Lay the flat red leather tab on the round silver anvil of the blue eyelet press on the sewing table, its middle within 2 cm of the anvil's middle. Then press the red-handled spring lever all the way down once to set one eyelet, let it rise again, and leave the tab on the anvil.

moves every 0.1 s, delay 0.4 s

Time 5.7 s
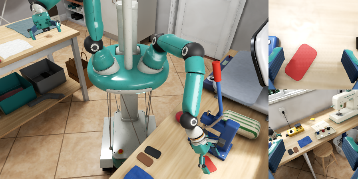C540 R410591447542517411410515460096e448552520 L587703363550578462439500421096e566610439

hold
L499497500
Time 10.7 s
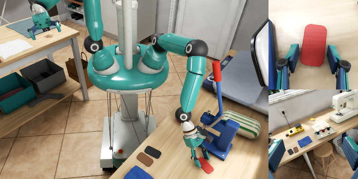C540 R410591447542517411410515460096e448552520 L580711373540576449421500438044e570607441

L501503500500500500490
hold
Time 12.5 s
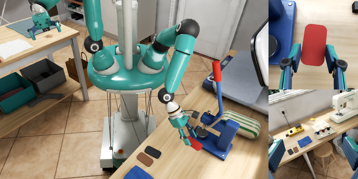C540 R410591447542517411410515460096e448552520 L562690392552577462442499419043e555586448

L523507527500489500500
L523505518500492500500
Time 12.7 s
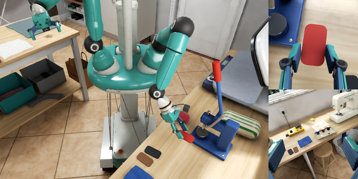C540 R410591447542517411410515460096e448552520 L557691401555577467450499414043e551585449

L515502510500495500500
L507500504
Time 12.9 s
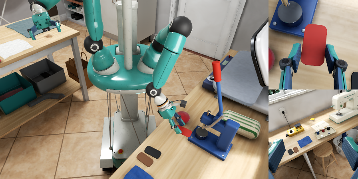C540 R410591447542517411410515460096e448552520 L559693409558577473459500409043e551585449

hold
hold
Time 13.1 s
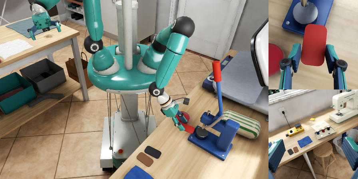C540 R410591447542517411410515460096e448552520 L564694413560577477465499407043e555586449

hold
hold
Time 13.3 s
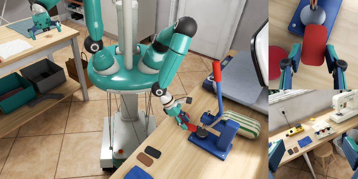C540 R410591447542517411410515460096e448552520 L566694414560577478466499406043e556586449

L504500498
L511500496
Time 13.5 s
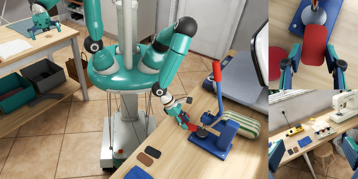C540 R410591447542517411410515460096e448552520 L566694414560577478466499406043e556586449

L520502494501500500500
L526503492
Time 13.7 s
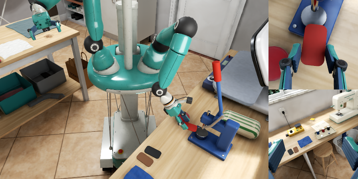C540 R410591447542517411410515460096e448552520 L566694414560577478466500406043e556586449

L527504491
L523505492
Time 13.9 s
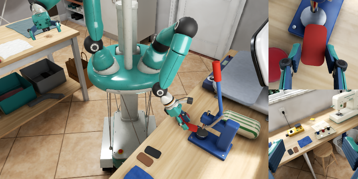C540 R410591447542517411410515460096e448552520 L570695412560577478466500406043e557586449

L514506495
L507505498500500499516
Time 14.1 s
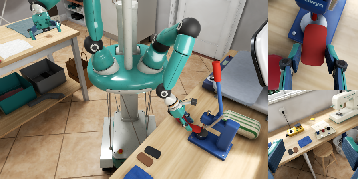C540 R410591447542517411410515460096e448552520 L574696411560577479466501406043e561587449

hold
L500500501
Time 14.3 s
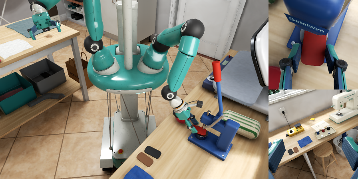C540 R410591447542517411410515460096e448552520 L580697409560577479466500406043e565589449

hold
hold
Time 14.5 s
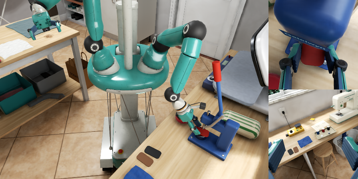C540 R410591447542517411410515460096e448552520 L581698408561577479466501406044e566590449

hold
L495497502
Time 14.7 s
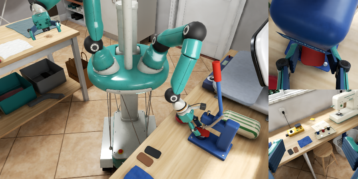C540 R410591447542517411410515460096e448552520 L581699408561576479466501406059e566591448

L489495504
L481489508
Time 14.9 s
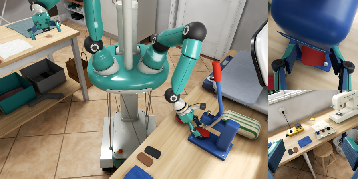C540 R410591447542517411410515460096e448552520 L581699409561576479466501406060e566591448

L474482511500501500492
L471473515
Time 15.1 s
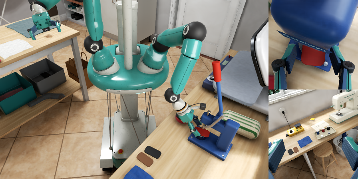C540 R410591447542517411410515460096e448552520 L581698409561576479466501406060e565590448

L472465517499501500485
L476458516499502499500
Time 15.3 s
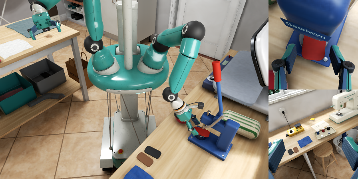C540 R410591447542517411410515460096e448552520 L577697410561576479466501406060e563588449

L481454515500503499489
L488451511
